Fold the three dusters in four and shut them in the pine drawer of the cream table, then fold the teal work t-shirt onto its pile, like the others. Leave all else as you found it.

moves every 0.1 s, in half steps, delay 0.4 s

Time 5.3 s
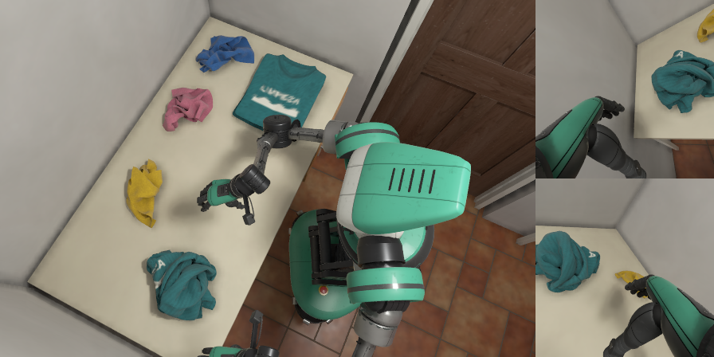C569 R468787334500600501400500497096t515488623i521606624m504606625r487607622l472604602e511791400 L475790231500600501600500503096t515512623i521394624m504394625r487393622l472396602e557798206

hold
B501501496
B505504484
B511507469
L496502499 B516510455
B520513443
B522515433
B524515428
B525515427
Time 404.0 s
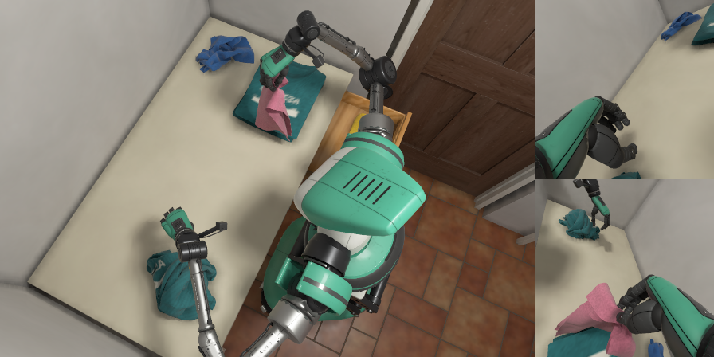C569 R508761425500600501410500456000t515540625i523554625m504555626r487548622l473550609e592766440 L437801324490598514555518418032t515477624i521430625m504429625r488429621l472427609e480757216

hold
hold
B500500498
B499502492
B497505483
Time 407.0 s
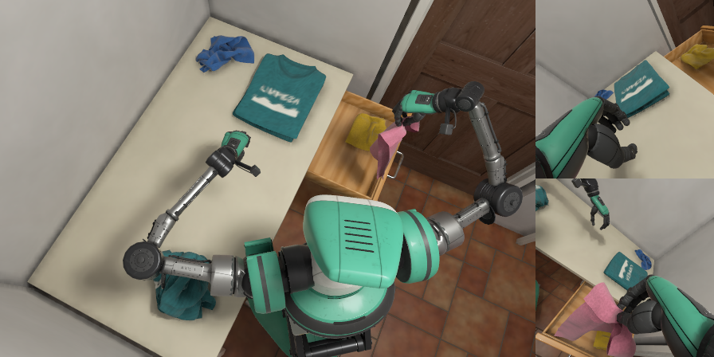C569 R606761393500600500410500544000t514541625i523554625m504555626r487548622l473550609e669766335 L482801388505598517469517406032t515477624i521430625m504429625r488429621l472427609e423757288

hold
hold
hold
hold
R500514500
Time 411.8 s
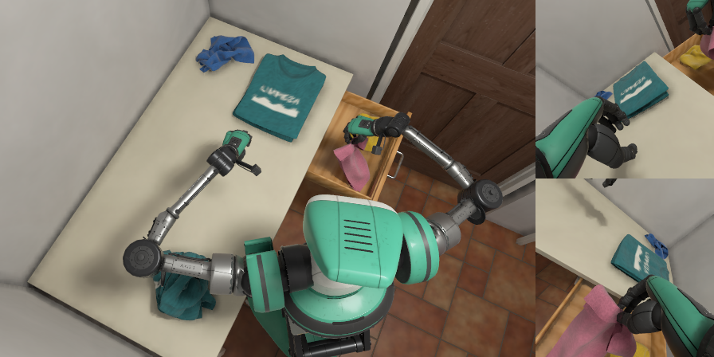C569 R579817406500600500413500550000t514541625i523554625m504555626r487548622l473550609e664781339 L483801388506598517468517407032t515477624i521430625m504429625r488429621l472427609e423757289

R473530512500496500500
R477538510
R478544509
R485538506
R492530504
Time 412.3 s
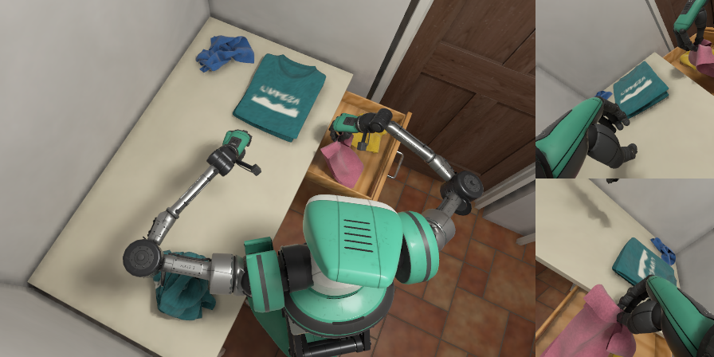C569 R568823411500600500411500545000t514541625i523554625m504555626r487548622l473550609e655787348 L483801388506598517468518407032t515477624i521430625m504429625r488429621l472427609e423757289

R496516502
hold
hold
hold
hold
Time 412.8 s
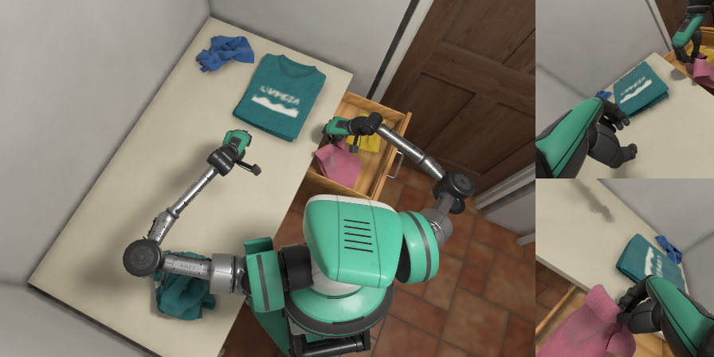C569 R564833413500600500410500544000t514541625i523554625m504555626r487548622l473550609e651792350 L483801388506598517468518407032t515477624i521430625m504429625r488429621l472427609e423757289

hold
R503498500
hold
hold
hold
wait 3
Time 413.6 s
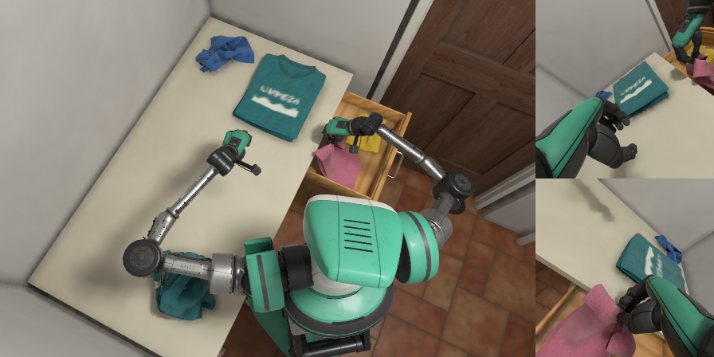C569 R564833413500600500410500544000t514541625i523554625m504555626r487548622l473550609e651792350 L483801388506598517468518407032t515477624i521430625m504429625r488429621l472427609e423757289

R507488498500502500500
R514476495500506500500
R522464494500510500500
R529456492500512500500
R533454490500512500500
R537456488500512500500
R538460486500514500500
R540462487500516500500
R541464488498516499500
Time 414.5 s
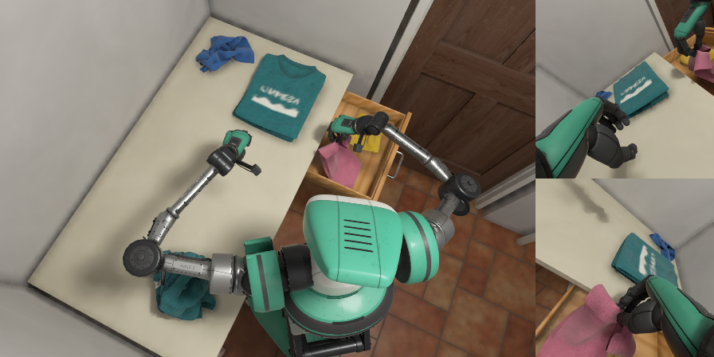C569 R569826412500600500413500550000t514541625i523554625m504555626r487548622l473550609e655789348 L483801388506598517468518407032t515477624i521430625m504429625r488429621l472427609e423757289

R542464487497518500500
R545468486499518502500
R548472486500516500500
R540478487498514499500
R529482492498510499500
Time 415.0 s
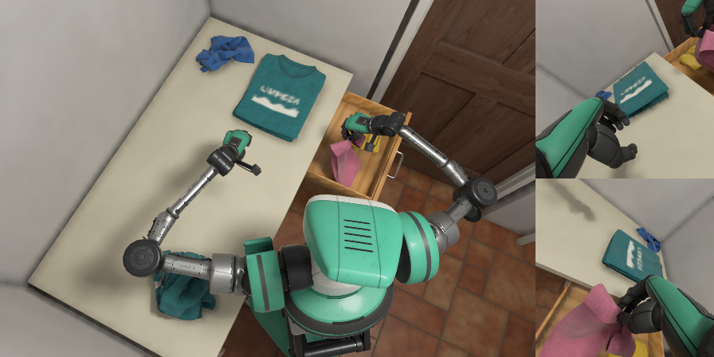C569 R579816409500600501421500561000t514541625i523554625m504555626r487548622l473550609e662782341 L483801388506598517468518407032t515477624i521430625m504429625r488429621l472427609e423757289

R515490496
R504496498500502500500
hold
R500500500
hold
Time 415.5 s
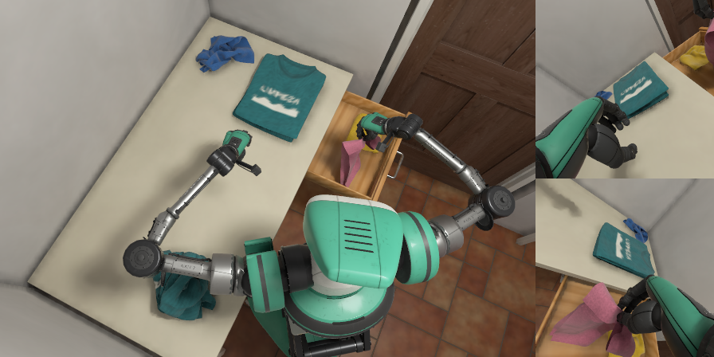C569 R590809405500600500430500571000t514541625i523554625m504555626r487548622l473550609e669775333 L483801388506598517468518407032t515477624i521430625m504429625r488429621l472427609e423757289

hold
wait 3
R501484498
R504468498
R511456496
R516454492
